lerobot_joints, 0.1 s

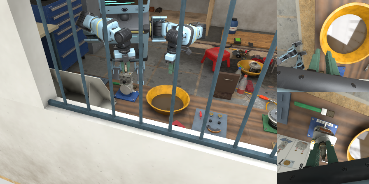R joints 155 -2 -117 59 -46 86 41, 568 18 186, -5 2 -100, -18 98 3, 18. L joints 141 46 -91 88 102 -101 -76, 561 282 170, 1 0 -100, 87 -50 1, 16. Torso joints 305. Base. Camera 1671 90 846, -80 0 -60, 1 100 -1
{"right_j1.pos": 154.8, "right_j2.pos": -1.9, "right_j3.pos": -116.8, "right_j4.pos": 59.5, "right_j5.pos": -46.3, "right_j6.pos": 86.2, "right_j7.pos": 41.3, "right_grip.pos": 16, "left_j1.pos": 140.7, "left_j2.pos": 45.7, "left_j3.pos": -91.4, "left_j4.pos": 88.5, "left_j5.pos": 101.7, "left_j6.pos": -100.7, "left_j7.pos": -76.2, "left_grip.pos": 14, "t1.pos": 305.1, "forward.pos": 0.0, "left.pos": 0.0, "turn_left.pos": 0.0}

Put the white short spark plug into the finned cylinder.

{"right_j1.pos": 157.0, "right_j2.pos": -2.9, "right_j3.pos": -120.8, "right_j4.pos": 60.2, "right_j5.pos": -42.4, "right_j6.pos": 83.6, "right_j7.pos": 69.6, "right_grip.pos": 0, "left_j1.pos": 140.7, "left_j2.pos": 45.8, "left_j3.pos": -91.4, "left_j4.pos": 88.4, "left_j5.pos": 101.7, "left_j6.pos": -100.7, "left_j7.pos": -76.3, "left_grip.pos": 14, "t1.pos": 305.0, "forward.pos": 0.0, "left.pos": -0.1, "turn_left.pos": 0.0}
